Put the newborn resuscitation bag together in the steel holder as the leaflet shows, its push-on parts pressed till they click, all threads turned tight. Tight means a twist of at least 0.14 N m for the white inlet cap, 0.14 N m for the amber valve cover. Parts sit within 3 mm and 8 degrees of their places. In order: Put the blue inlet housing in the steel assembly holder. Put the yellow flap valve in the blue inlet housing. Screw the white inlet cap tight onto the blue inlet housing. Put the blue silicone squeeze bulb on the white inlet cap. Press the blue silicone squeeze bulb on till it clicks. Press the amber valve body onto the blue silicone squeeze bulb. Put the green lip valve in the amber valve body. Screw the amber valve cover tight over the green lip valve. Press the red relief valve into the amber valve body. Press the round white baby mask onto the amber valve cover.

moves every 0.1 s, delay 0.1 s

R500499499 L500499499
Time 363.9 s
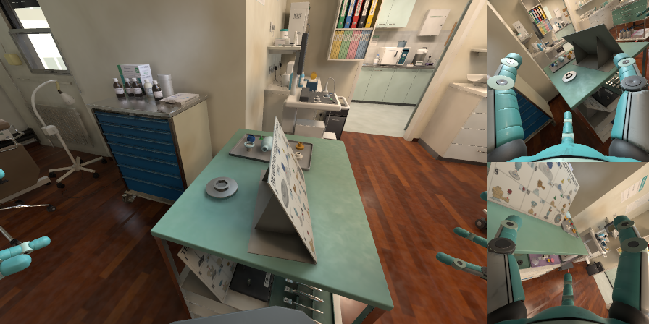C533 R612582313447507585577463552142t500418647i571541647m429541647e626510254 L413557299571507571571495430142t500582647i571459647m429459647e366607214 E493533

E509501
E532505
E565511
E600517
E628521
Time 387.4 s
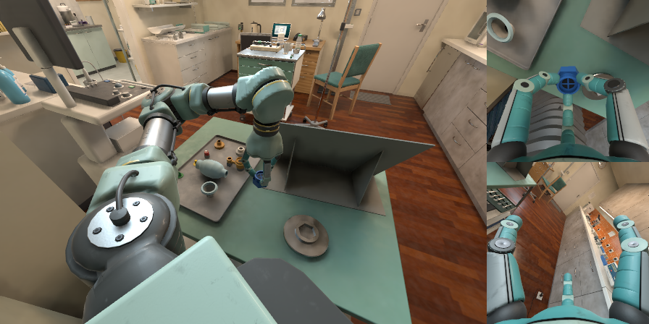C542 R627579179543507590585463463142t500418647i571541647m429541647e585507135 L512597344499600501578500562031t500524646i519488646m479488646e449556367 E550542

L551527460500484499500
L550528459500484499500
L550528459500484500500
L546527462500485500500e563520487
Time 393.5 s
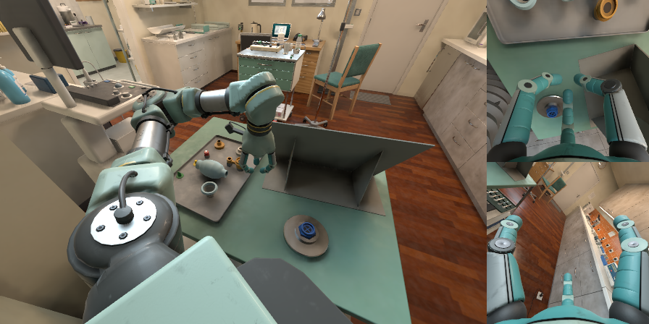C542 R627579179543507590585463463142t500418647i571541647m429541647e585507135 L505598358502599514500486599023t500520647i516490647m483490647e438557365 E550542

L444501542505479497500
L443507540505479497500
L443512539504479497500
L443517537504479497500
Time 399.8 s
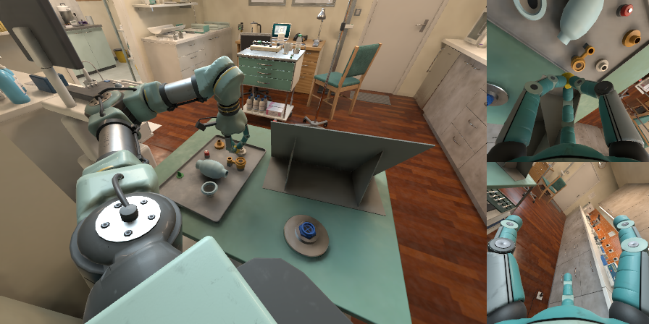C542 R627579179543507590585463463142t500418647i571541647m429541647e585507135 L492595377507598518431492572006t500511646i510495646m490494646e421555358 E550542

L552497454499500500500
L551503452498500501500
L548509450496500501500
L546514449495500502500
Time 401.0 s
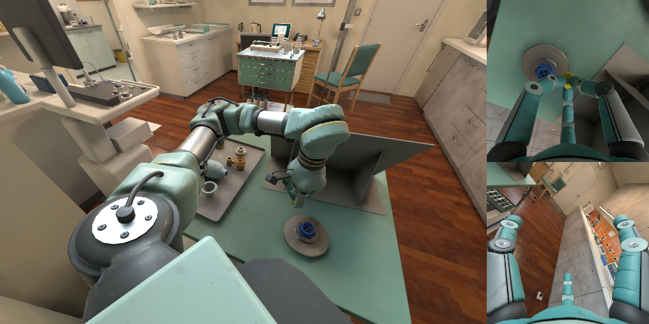C542 R627579179543507590585463463142t500418647i571541647m429541647e584507135 L536607330501600506431496572006t500511646i510495646m490494646e480565367 E550542

L516511477e525506493
L507505488498500500500
hold
hold
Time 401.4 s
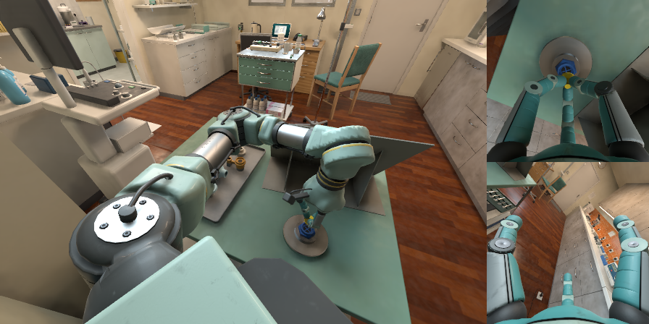C542 R627579179543507590585463463142t500418647i571541647m429541647e584507135 L542612320498600501431498572006t500511646i510495646m490494646e491568364 E550542

hold
hold
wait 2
L498499501
hold
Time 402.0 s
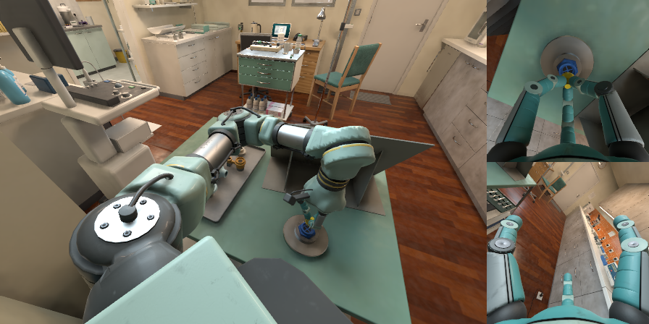C542 R627579179543507590585463463142t500418647i571541647m429541647e584507135 L543612320499600501431499572006t500511646i510495646m490494646e491569364 E550542

hold
L498499500
hold
hold
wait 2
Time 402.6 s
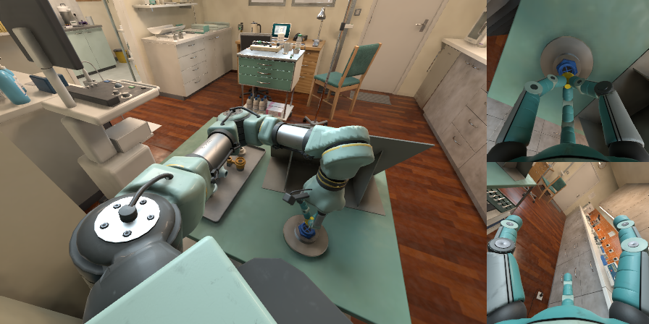C542 R627579179543507590585463463142t500418647i571541647m429541647e584507135 L542612320499600501431499572006t500511646i510495646m490494646e491569364 E550542

hold
L499508500
L498516500
L498521499
L498519499
L499516499
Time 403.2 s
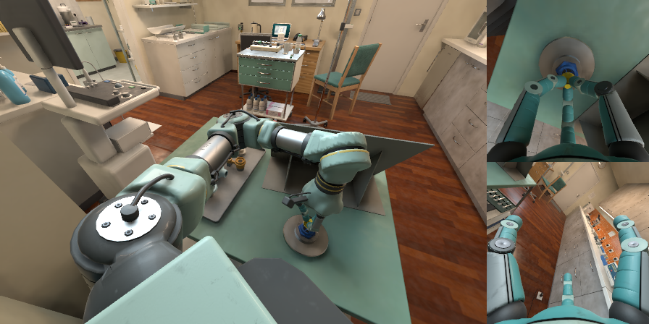C542 R627579179543507590585463463142t500418647i571541647m429541647e584507135 L542616320499600501431499572006t500511646i510495646m490494646e490571364 E550542

L499512500
L499508500
hold
hold
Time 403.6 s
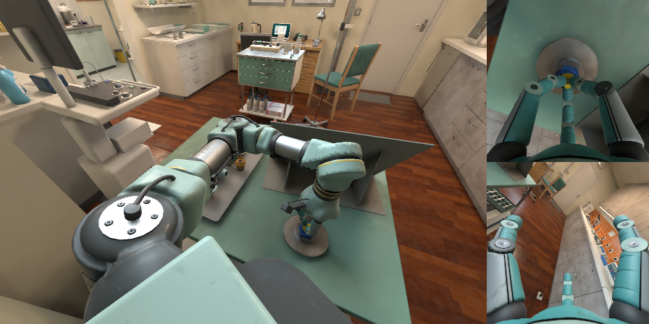C542 R627579179543507590585463463142t500418647i571541647m429541647e584507135 L542621320499600501431499572006t500511646i510495646m490494646e489574363 E550542

hold
hold
Lt500495497i493504496m507504496
Lt500501500i499500500m501500500
Lt500502500i501499500m499499500
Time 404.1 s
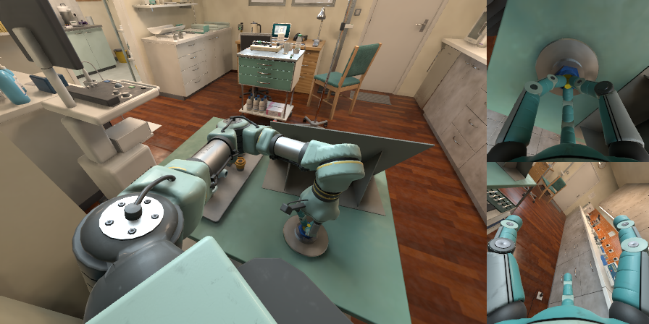C542 R627579179543507590585463463142t500418647i571541647m429541647e584507135 L542621320499600501431499572008t500512646i510494646m489494646e489575363 E550542

Lt500503500i502499500m498499500
Lt500503500i503498500m497498500
hold
Li502499500m499499500
Lt500501500m499500500
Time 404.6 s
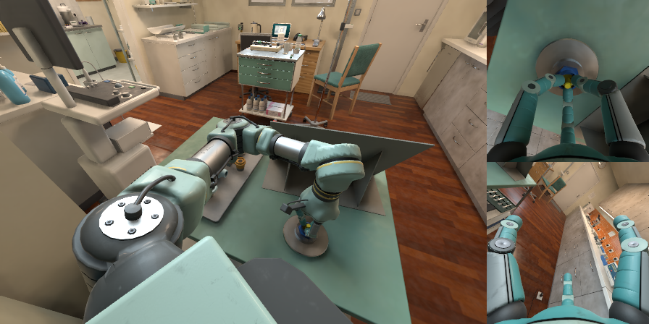C542 R627579179543507590585463463142t500418647i571541647m429541647e584507135 L542621320499600501431499572014t500515646i513493647m487492647e489575363 E550542

L499498500t500504500i504498500m497498500
L499495500t500504500
L499494500i503498500m497498500
hold
Lt500501500
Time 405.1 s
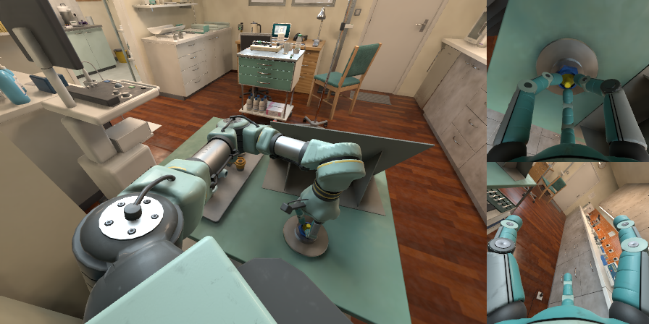C542 R627579179543507590585463463142t500418647i571541647m429541647e584507135 L542621320499600501431499572022t500519647i517491647m484490647e489574363 E550542

hold
hold
L498483501501500500500t500508500i507496500m493496500
L497466503502499499500t500509500i508495500m492496500
L495446507503498496500m493496500
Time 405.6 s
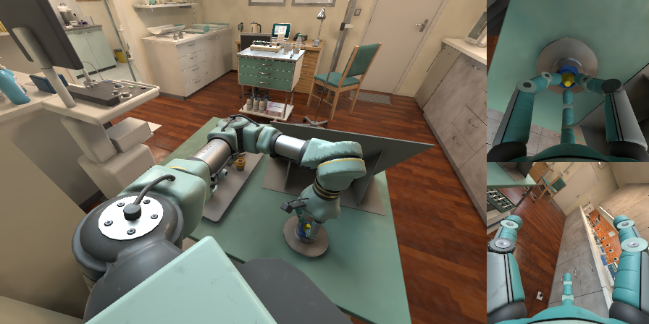C542 R627579179543507590585463463142t500418647i571541647m429541647e584507135 L542620320499600501431499572026t500521647i518490647m482489647e490573363 E550542

L492435511504498494500
L490429514505497492500
L489427515506497492500
L489427515506496491500
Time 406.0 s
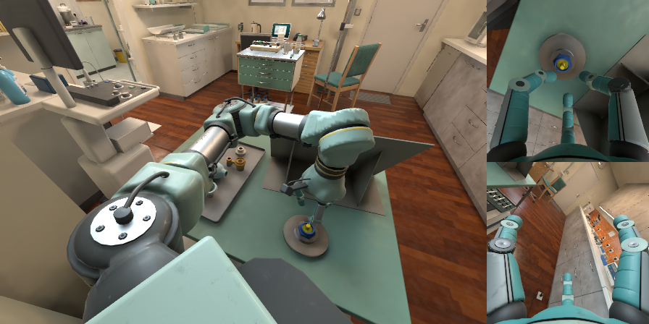C542 R627579179543507590585463463142t500418647i571541647m429541647e584507135 L541601323504600505429500571042t500529647i525485647m475486647e488561365 E550542

L489427516506496491500
L487428520506495492500
L485430525506494492500
L481435532506492493500e460452497
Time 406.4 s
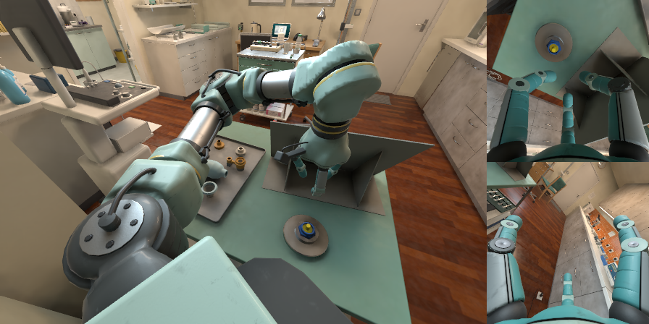C542 R627579179543507590585463463142t500418647i571541647m429541647e584507135 L538578328514598512426502568042t500529647i525485647m475485647e483545366 E550542

L477441539506491493500e452458496
L474450546506489494500
L471458553505488495500
L468469558504486496500
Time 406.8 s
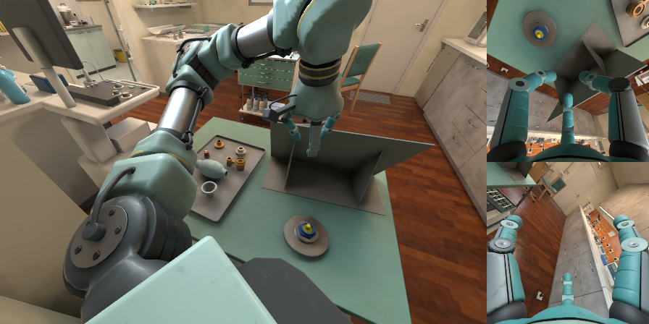C542 R627579179543507590585463463142t500418647i571541647m429541647e584507135 L533559340520596520421504561042t500529647i525485647m475485647e469531366 E550542

L466478562504485497500e449491493
L465487564504484498500e453496493
L465494565504484499500
L465501566503484499500
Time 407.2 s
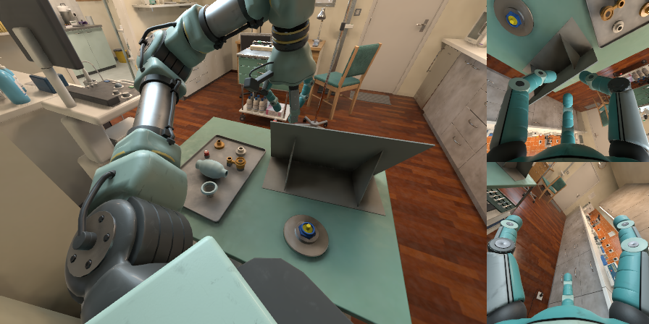C542 R627579179543507590585463463142t500418647i571541647m429541647e585507135 L523550359520594526412505548042t500529647i525485647m475485647e452527364 E550542

L465507565503484499500
L465514564503484499500
L466521562503485499500
L468530559502486499500
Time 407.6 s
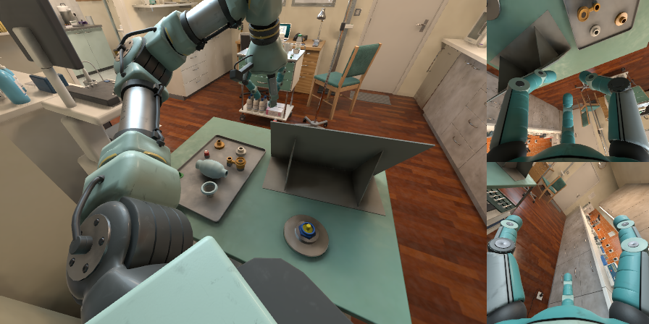C542 R627579179543507590585463463142t500418647i571541647m429541647e585507135 L513552380516593532405505532042t500529647i525485647m475485647e442530363 E550542

L471539554501487499500
L474548548500489499500
L477555541500490499500
L481561534499492500500
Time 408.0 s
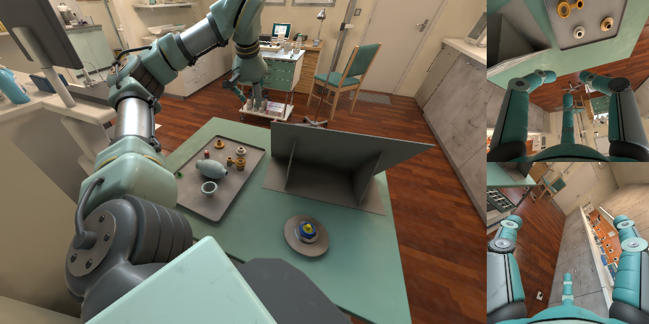C542 R627579179543507590585463463142t500418647i571541647m429541647e585507135 L504563399512593535402506518042t500529647i525485647m475485647e435539362 E550542

L484565527499493500500
L488568522498495500500
L489570518497495500500
L490571516497496500500
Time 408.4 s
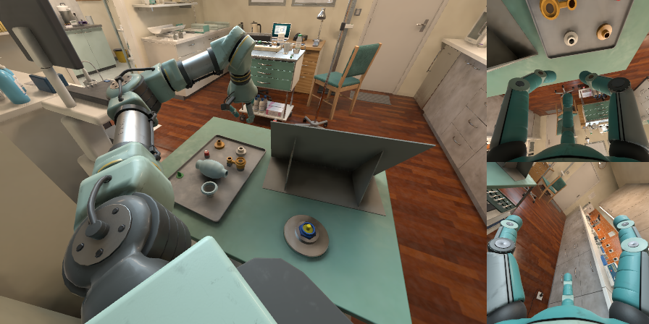C542 R627579179543507590585463463142t500418647i571541647m429541647e585507135 L498584409509594534401506509042t500529647i525485647m475485647e431548362 E550542

L491569515497496500500
L492562513497497500500e501515502
L494550511e503510502
L496532506499499500500
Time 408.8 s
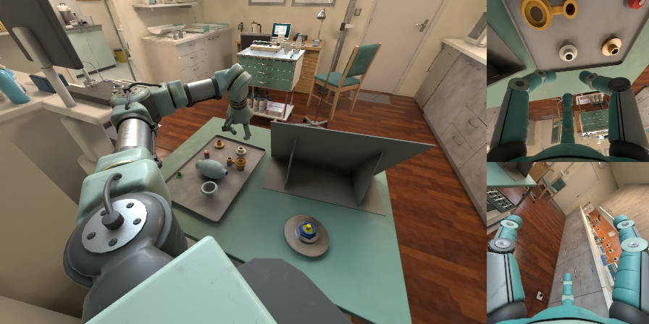C542 R627579179543507590585463463142t500418647i571541647m429541647e585507135 L496606414507595531400506505042t500529647i525485647m475485647e430554362 E550542

hold
L498504500
hold
hold
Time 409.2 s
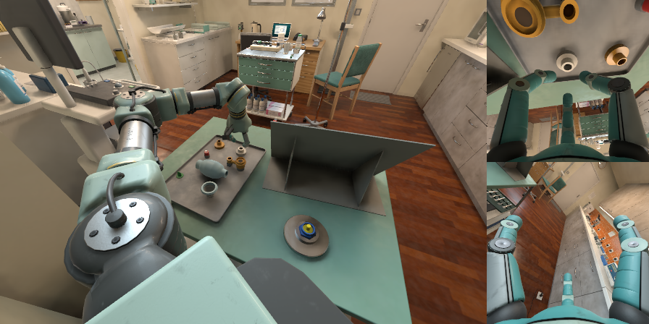C542 R627579179543507590585463463142t500418647i571541647m429541647e585507135 L495615416506595530400506504042t500529647i525485647m475485647e430556362 E550542

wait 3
L500498499
hold
hold
L500499499
L500499499
hold
hold
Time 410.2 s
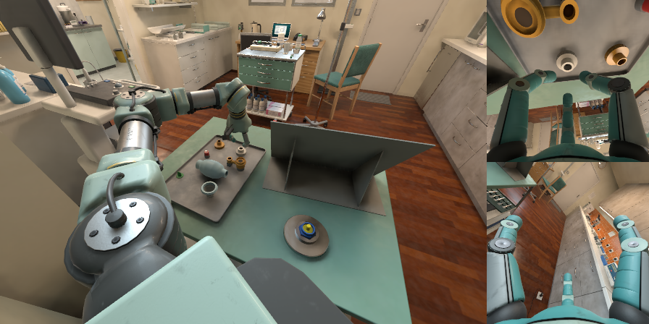C542 R627579179543507590585463463142t500418647i571541647m429541647e585507135 L495615416506595530400506504042t500529647i525485647m475485647e430556362 E550542

L500508503491500502500
L500518507482499503500
L500527511476499505500
L501530511475500505500
L501529507482500503500
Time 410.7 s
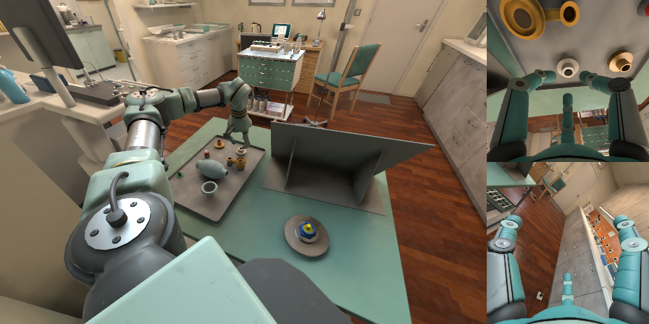C542 R627579179543507590585463463142t500418647i571541647m429541647e585507135 L495619417503599516400503502042t500529647i525485647m475485647e438556365 E550542

L500526503489500502500t500496500i496502500m504502500
L499517500t500495500i495503500m505503500
Lt500495500
Lt500495500i495503500m505503500
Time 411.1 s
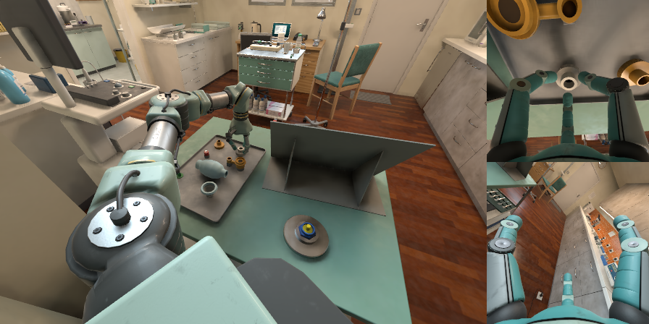C542 R627579179543507590585463463142t500418647i571541647m429541647e584507134 L495628418500600500400500502036t500526647i523487647m477487647e448560367 E550542

Lt500495500i495503500m505503500
Lt500495500i495503500m505503500
Lt500498500i495503500m505503500
Lt500497499i496502498m504503498
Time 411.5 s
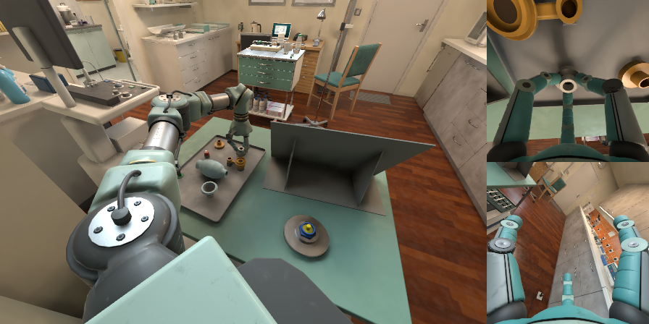C542 R627579179543507590585463463142t500418647i571541647m429541647e585507135 L495629419500600500400500502025t500521647i518490647m482490647e448560367 E550542

Lt500491496i489506494m512507494
Lt500484493i482510489m519511489
Lt500483492i480511488m521512488
Lm520512488
hold
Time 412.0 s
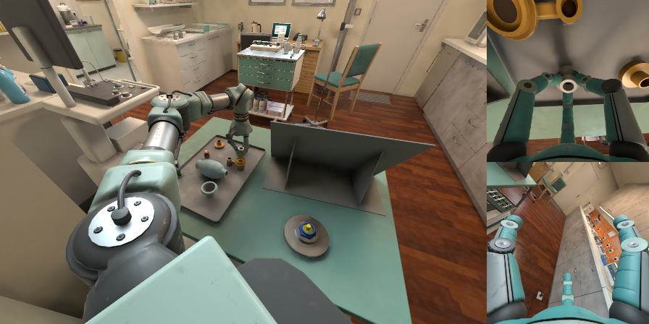C542 R627579179543507590585463463142t500418647i571541647m429541647e585507135 L495629419500600500400500502022t500520646i516490646m484490647e448560367 E550542

hold
L499484499i481512489
L500467499
L501449497502500499500
L502439494504501499500
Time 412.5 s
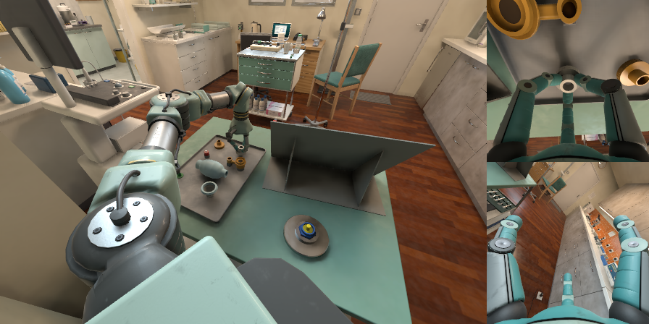C542 R627579179543507590585463463142t500418647i571541647m429541647e585507135 L495626418500600500400500502022t500520646i516491646m484490647e448558367 E550542

L503433490507501498500
L504430487509501497500
L505428486510501497500
L505428485510501497500
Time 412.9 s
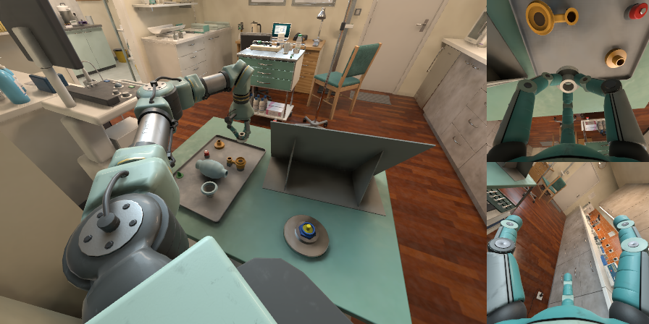C542 R627579179543507590585463463142t500418647i571541647m429541647e585507135 L496606417502600506400502503022t500520646i516491646m484490647e443551366 E550542

L505428485510501498500
L506428485510501498500
L506428484510501498500
L507429482510502497500
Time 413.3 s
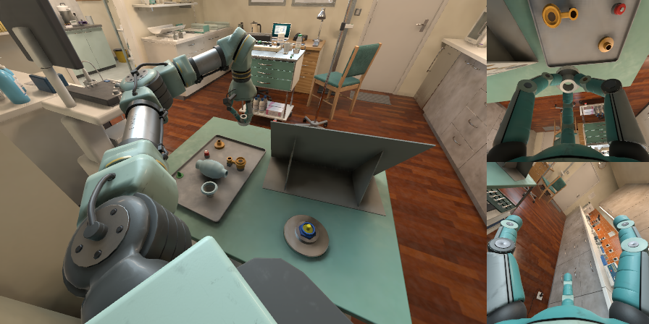C542 R627579179543507590585463463142t500418647i571541647m429541647e585507135 L498584412505598517400504505022t500520646i516491646m484490647e439544364 E550542

L509430478510502497500
L511433474509503497500e503469494
L515437467508503497500
L518442461506504498500
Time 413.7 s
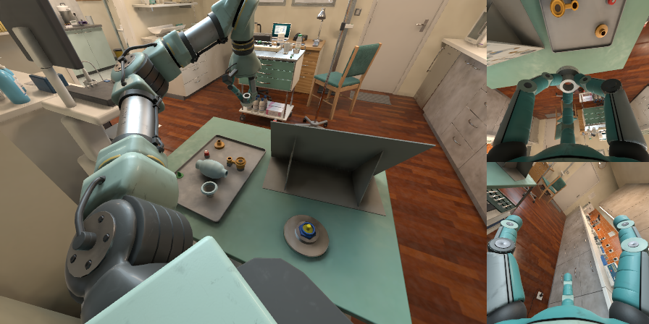C542 R627579179543507590585463463142t500418647i571541647m429541647e585507135 L501561407509596528401507508022t500520646i516491646m484490647e439535363 E550542

L522449453504505498500e509467492
L524457448503505498500e511468492
L526466443501506498500
L528474440500506498500
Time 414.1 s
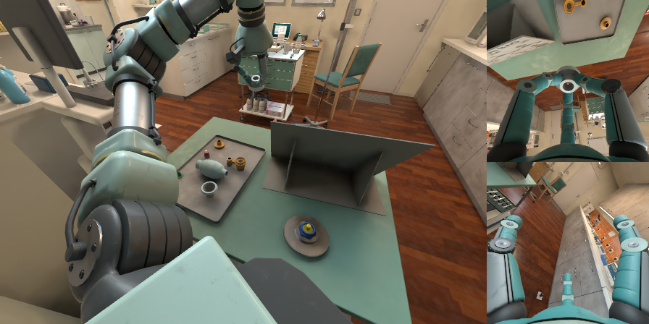C542 R627579179543507590585463463142t500418647i571541647m429541647e585507135 L508544393513593533401509513022t500520646i516491646m484490647e441525360 E550542

L529483437498507498500
L530490436497507498500
L530497435495508498500
L531503436495508499500
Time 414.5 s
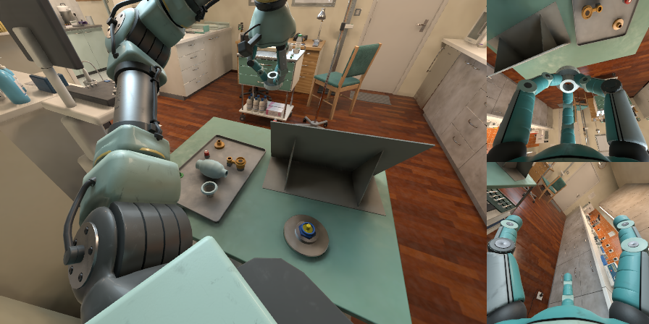C542 R627579179543507590585463463142t500418647i571541647m429541647e585507135 L517538374517593532403511520022t500520646i516491646m484490647e446518359 E550542

L530510437494507499500
L529517438494507500500
L528525441494506501500
L526534445494506502500
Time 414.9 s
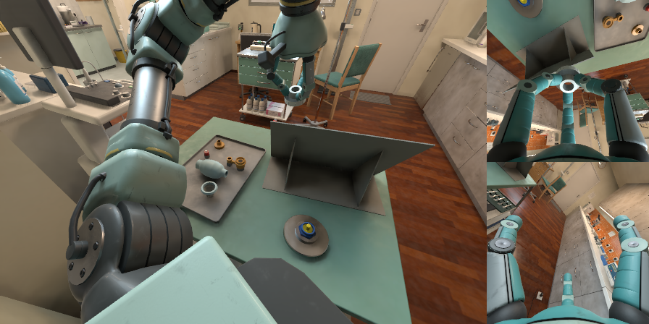C542 R627579179543507590585463463142t500418647i571541647m429541647e585507135 L527540353520595525405513527022t500520646i516491646m484490647e457517360 E550542

L524543451493506503500
L521550456493505504500
L517556464493504504500
L514561469493503505500
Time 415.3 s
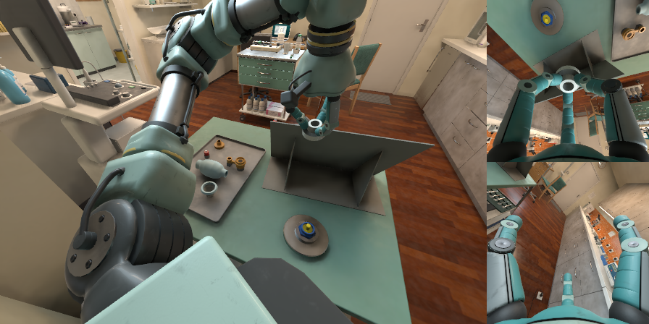C542 R627579179543507590585463463142t500418647i571541647m429541647e584507135 L535553336518597518406512532022t500520646i516491646m484490647e471523363 E550542

L511565476493503506500e532549508
L509568480493503507500
L507569484494502507500
L506569485494502507500
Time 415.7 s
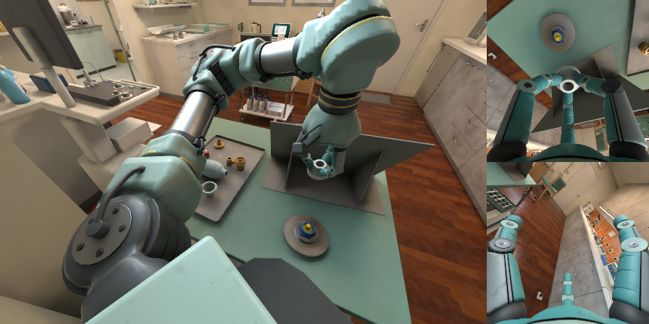C542 R627579179543507590585463463142t500418647i571541647m429541647e584507135 L539573327512599511406508534022t500520646i516491646m484490647e482537365 E550542

L506569486494501507500
L506568486494502507500
L505560488495501506500
L504549490496501504500
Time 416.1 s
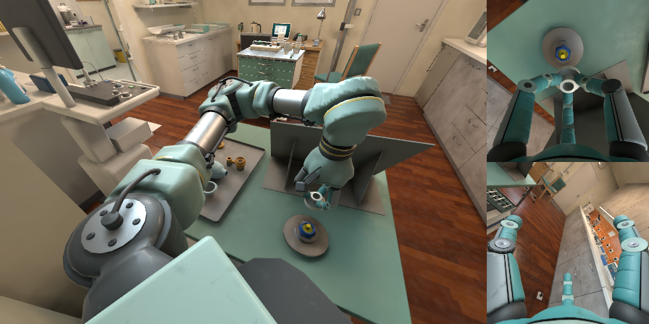C542 R627579179543507590585463463142t500418647i571541647m429541647e584507135 L542595322504600504406502535022t500520646i516491646m484490647e488552366 E550542

L502531493t500484492i482511490m519513488
hold
hold
hold
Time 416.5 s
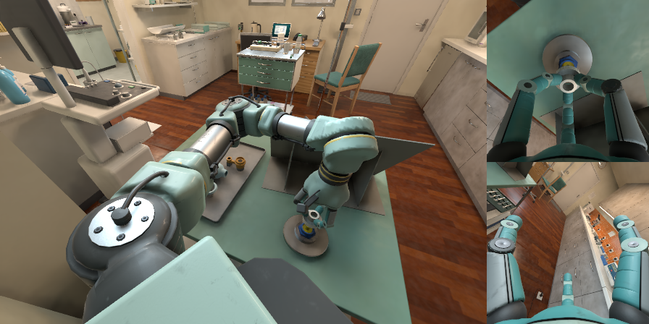C542 R627579179543507590585463463142t500418647i571541647m429541647e584507135 L543608320500600501407500536022t500520646i516491646m484491647e490562365 E550542

hold
hold
hold
L498499501
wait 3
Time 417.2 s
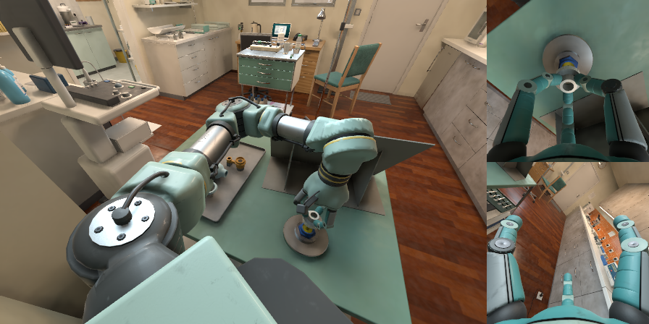C542 R627579179543507590585463463142t500418647i571541647m429541647e584507135 L543608320500600501407500536022t500520646i516491646m484491647e490562365 E550542

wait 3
L498509500
L498518500
L498524500
L498522500
